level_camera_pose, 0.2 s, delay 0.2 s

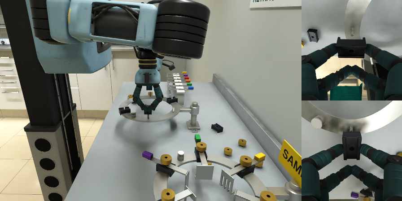R -11 302 650, 0 98 -17, 100 0 -4, 19, tips 19 -17 130, 19 18 131, -19 5 126, -19 -5 126. L -22 301 903, -36 93 1, -3 0 -100, 34, tips 18 24 130, 19 -26 131, -19 -5 124, -19 5 124. Base. Camera 452, 0 39 92, 100 0 0
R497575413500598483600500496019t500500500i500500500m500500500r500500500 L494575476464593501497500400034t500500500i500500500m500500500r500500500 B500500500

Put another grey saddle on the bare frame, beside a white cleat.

R497577414502598483600497496004t500524489i499462476m500478485r500522485 L495576475464593501497500400019t500474490i500540480m500516490r500484490
